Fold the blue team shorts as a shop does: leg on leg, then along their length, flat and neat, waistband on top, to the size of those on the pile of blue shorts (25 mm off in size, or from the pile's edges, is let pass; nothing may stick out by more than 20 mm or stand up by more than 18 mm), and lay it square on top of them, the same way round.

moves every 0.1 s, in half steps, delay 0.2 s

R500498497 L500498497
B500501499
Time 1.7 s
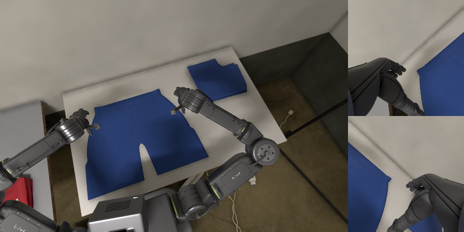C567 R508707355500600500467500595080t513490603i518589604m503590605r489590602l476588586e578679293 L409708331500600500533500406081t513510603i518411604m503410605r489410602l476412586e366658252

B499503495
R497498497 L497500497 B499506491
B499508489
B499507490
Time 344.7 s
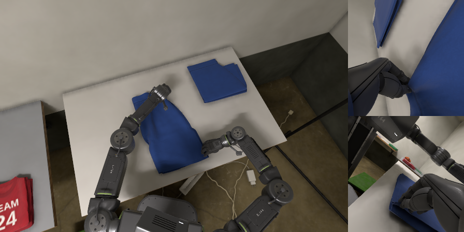C567 R542764309460590481413456477000t511538604i518541605m503543606r489539603l476540592e603719258 L484764397455586522428480433000t510463604i518458605m503461606r489462602l476460592e447713310

L506498500503500497500
hold
hold
R499498499
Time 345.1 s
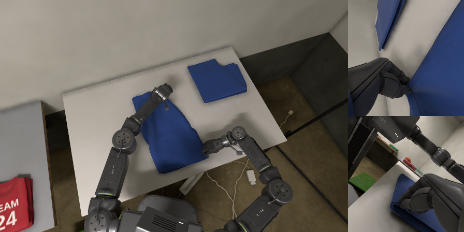C567 R543764309460590481413456476000t511538604i518541605m503543606r489539603l476540592e603719258 L487764398456587524428482433000t510463604i518458605m503461606r489462602l476460592e449713310

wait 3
R500500497500502500500 L500500497501502499500
R503500497 L503500497504502496500
R504500499501502499500 L507500499505504493500
R504500499502502496500 L507500499505504493500
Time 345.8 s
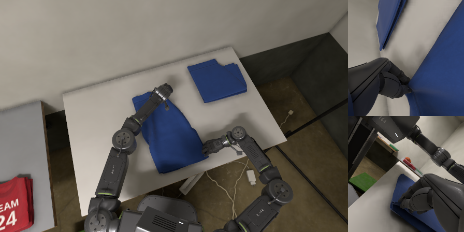C567 R543764309460590481413456476000t511538604i518541605m503543606r489539603l476540592e603719258 L487764398457587525427483433000t510463604i518458605m503461606r489462602l476460592e449713310

R504500499 L508500500505504493500
R504500499500502497500 L507500499506502495500
R501500499501502499500 L504500499504502496500
hold
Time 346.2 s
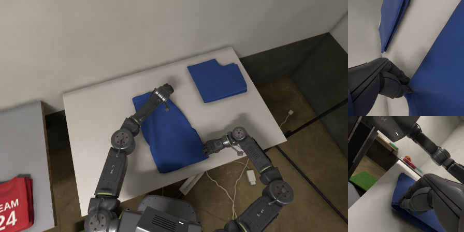C567 R544765309461590482412458477000t511538604i518541605m503543606r489539603l476540592e604719257 L489765399461588528425488434000t510463604i518458605m503461606r489462602l476460592e447714310

hold
hold
R499498499499500499500t509542470i497476486m502487492 Li498515494m501507496
R499498499500500497500t506530482i498486492m501495495r499506501l498506501 L497498497500498497500t504489495i499506497m500499498r499493501l498494501
R499498499500502494500t503503496i500509500m501510499r499514501l498516502 L497498497500496494500t503508500i500488502m499485500r499485501l498482501
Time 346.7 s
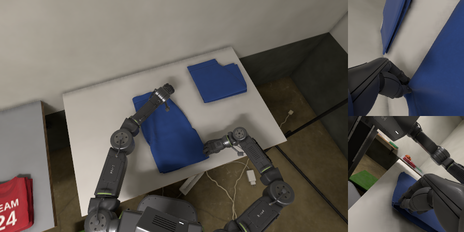C567 R545765309462591483412459477000t511538604i518541605m503543606r489539603l476540592e604719257 L490765399463588530425490435000t510463604i518458605m503461606r489462602l476460592e446715310

R501498499502506493500t502477500i500521500m500518500r500523500l499522501 L497498497500496494500t504522501i500479501m500476500r499475500l500476500
R503496500502506493500t502472501i499520500m501515500r501523500l502521499 L500496497500496494500t504525501i499479500m501477499r500482500
R504494499502506493500t503469501i499520499m501516500r501514499 L504494499500494494500t502520500i499483498m502484499r501490499
R506492500502506493500t501487500i499509500m501508500r501507499l502507499 L507492499502494493500t500508499i500492498m501494499r501493499l502494499
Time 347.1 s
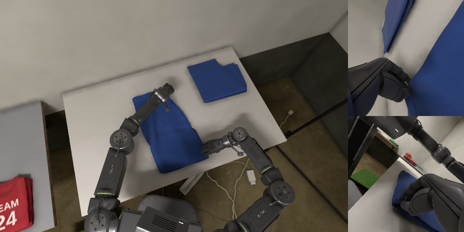C567 R545765309465592484410462479011t512531604i518554606m503556605r488555603l474557593e604718257 L490765399464589530426492433017t512474605i518445607m502444606r488444603l475441593e446715310

R508492500502508493500t500497500i500503500m500504500 L508490500502494493500t500502500i500497500
R513488502502508493500i500499500 L511488501502494493500
R513486502502508493500 L513486502502494493500r500499500l500499500
R512482505502506493500t500501500i500499500e504480496 L514482501502494493500i500501500
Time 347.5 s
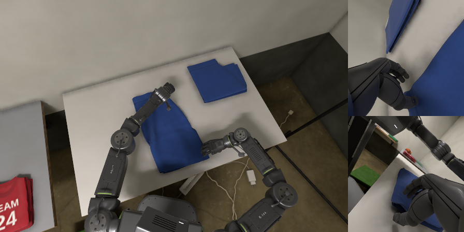C567 R547764310468594486407466483041t513512605i518566605m503566605r490566602l477568592e606716255 L492764400467590529428496430041t513487604i517434606m503434605r489434602l477433592e448714310

R512480505502506493500 L511478501502494493500
R510474505502506493500 L511474498502494493500
R507470507500508492500 L510470493502494493500
R501466510500508492500 L508466488502494493500e487478504
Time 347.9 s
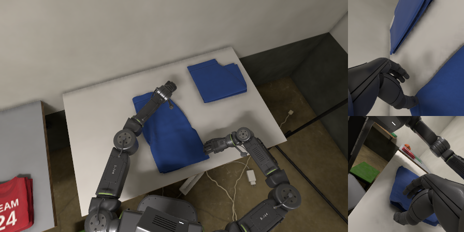C567 R549761311471595488406470486040t513513605i517566605m503566605r490566602l477568592e607714254 L494761401469591528431499428040t513487605i517435606m503434605r489434602l477432592e450714310

R495462515500506492500 L505462482502494493500
R489458518502506493500 L503458476502494493500
R485456522502506493500 L500458473502494493500
R482456522502508493500 L499456469502494493500
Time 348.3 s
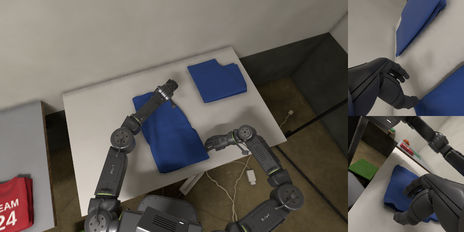C567 R550755313476596490404475490040t513513605i517565605m503566605r490566602l477568592e607710254 L496755399472592528434503425040t513487605i517435606m503434605r489434602l477432592e448710310

R481460520502506493500 L496460469502494493500
R481466517500504494500 L496466471
R482474513 L495476477
L497484484
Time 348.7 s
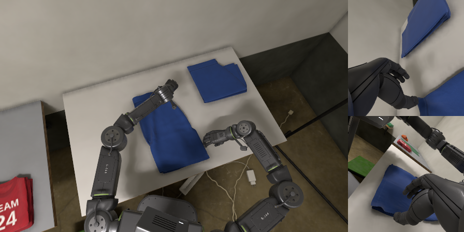C567 R547748318479597491402479494040t513513605i517565605m503566605r490566602l477568592e605707256 L497748394475592529436507423040t513487605i517435606m503434605r489434602l477432592e440706311

R494494503
hold
hold
hold
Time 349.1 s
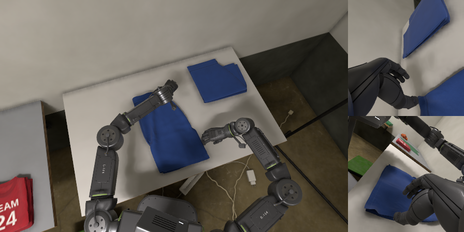C567 R546745319480598491402480494040t513513605i517565605m503566605r490566602l477568592e604706259 L496745392475593529437507423040t513487605i517435606m503434605r489434602l477432592e436704311

hold
hold
L499500499
hold
hold
L499498499
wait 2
B500499501
B496493509
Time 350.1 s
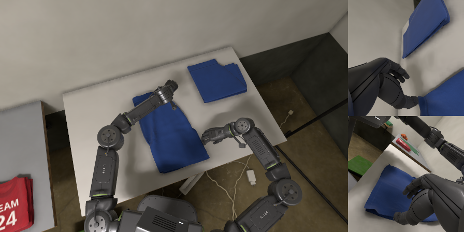C567 R546745319480598491402480494040t513513605i517565605m503566605r490566602l477568592e604706259 L496745392475593529437507423040t513487605i517435606m503434605r489434602l477432592e436704311

B491482524
B485470541
B480459554
B477452562
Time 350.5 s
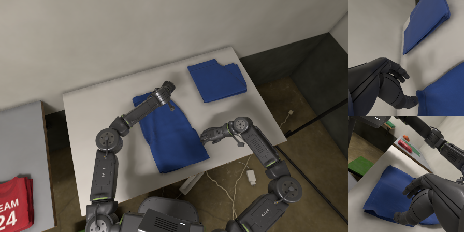C567 R544745319481598490403480488040t513513605i517565605m503566605r490566602l477568592e607706262 L490746388474593527442507419040t513487605i517435606m503434605r489434602l477432592e436704303

B476449566
B477450566
B479455560
B483463549
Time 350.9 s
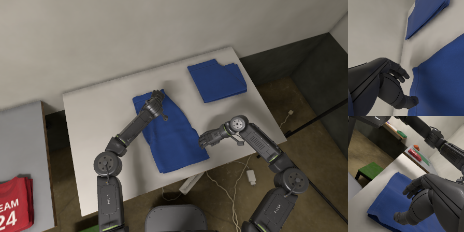C567 R542745315483598487406480471040t513513605i517565605m503566605r490566602l477568592e612706269 L477745374469593522457507410040t513487605i517435606m503434605r489434602l477432592e437704285

B487474535
B493487519
hold
hold
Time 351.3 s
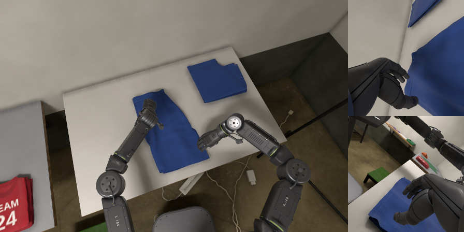C567 R541745313484598485411479459040t513513605i517565605m503566605r490566602l477568592e616706277 L468745363466592518469507405040t513487605i517435606m503434605r489434602l477432592e441704267

hold
hold
hold
hold
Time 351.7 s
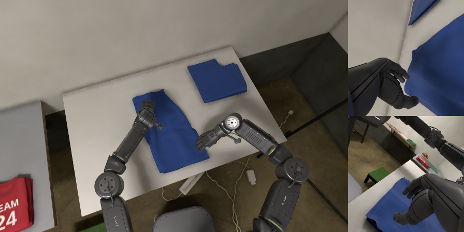C567 R540745313485598485411480459040t513513605i517565605m503566605r490566602l477568592e616706278 L467746363467593517469507405040t513487605i517435606m503434605r489434602l477432592e441704265

hold
Ri500501500m500501500l500501500 Li500499500
R499498499500502500500t500494500i500506500m500506500r500506500l500506500 L499498496t500506500i500494500m500494500r500494500l500494500
R497498500500504500500t500488500i500512500m500512500r500512500l500508499 L500498494500498500500t500511500i500488500m500489500r500488500l500489499
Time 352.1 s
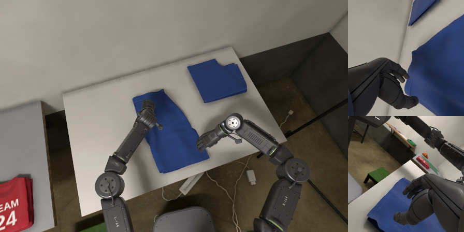C567 R540745313485598485411480459040t513513605i517565605m503566605r490566602l477568592e617706278 L468745363466593517469507405040t513487605i517435606m503434605r489434602l477432592e441704266

R494498503501508499500t500486500i500514500m500514500r500514500l500510498 L499498493500496497500t500514500i500486500m500486500r500485500l500488497
R493498507501510499500 L499498490500496497500
R490498509501514499500l500505498 L499498487499494496500
R488498514501518499500l500503499 L499498484497492494500l500499500
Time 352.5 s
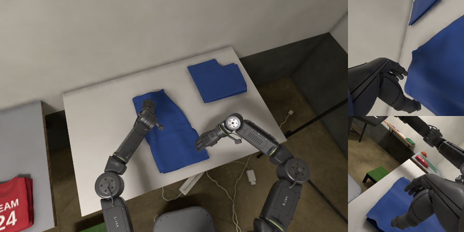C567 R540745313485598485410480462064t513501605i518578606m503578605r490578603l477577591e617706278 L468745362467593517471507405063t513498605i517422606m503423605r489422602l477421590e441704265

R485500516502524496500t500499500 L500500482499490493500t500501500
R483500520502528496500 L500500479498488491500
R480500523502534496500 L498500477498486491500l500499500
R477500526503536497500 L500500476496484490500
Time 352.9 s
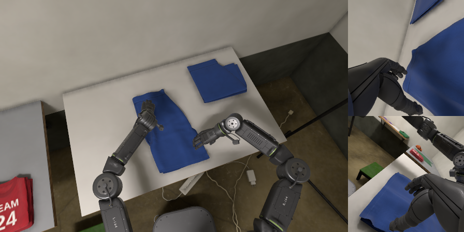C567 R538745316485598488405482473070t513498605i518581605m503581605r490581602l477581590e617705278 L468745360469594515476507403070t513502605i518420606m503420605r489419602l477419589e439704265

R476500527504538496500 L500502476496484490500
R477502529504540496500e493480504 L498502474496484490500
R477502529503540494500e491480505 L498502474496484490500
R477502529503540494500e491482505 L498502474496482490500
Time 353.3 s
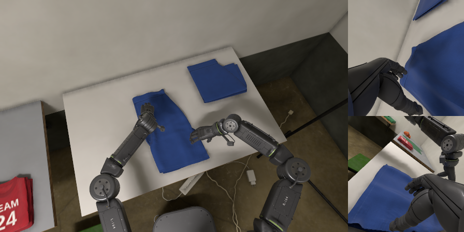C567 R534746322485599493401485495070t513498605i518581605m503581605r490581602l476581589e616704278 L468746356474596510486506401070t513502605i518420606m503420605r489419602l477419589e437704264

R477500529503538494500e484480509 L500502476496484490500
R477502529502538496500 L500504476496484490500
R477502529503538497500 L500504476498484489500
R477502529502540496500 L500502476499484490500
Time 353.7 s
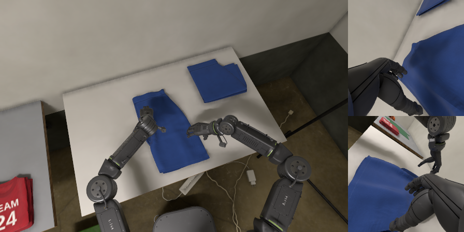C567 R530746328487599497403488519070t513498605i518581605m503581605r490581602l476581589e615700279 L468747351479598505496505400070t513502605i518420606m503420605r489419602l477419589e435704262

R479504527502538496500 L500504476498486491500
R479506527502538496500 L500506476498486491500
R479506530502538496500 L501508477498488491500
R479508530500540494500 L501510477500488492500
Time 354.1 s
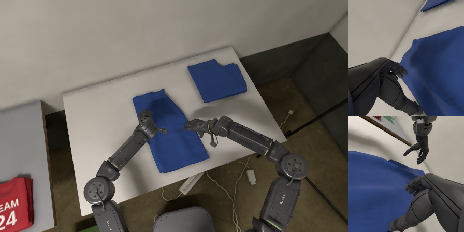C567 R526747333489599500410490542070t513498605i518581605m503581605r490581602l476581589e611696280 L468748347485599503506504400070t513502605i518420606m503420605r489419602l477419589e432705261

R479510530499540496500e454470517 L498510477500488492500e489502494
R477510529499540496500e451472517 L500512476500486492500
R479512527499538496500e448476517 L501512477499488493500
R480514529499538496500e445482517 L501514477500488494500
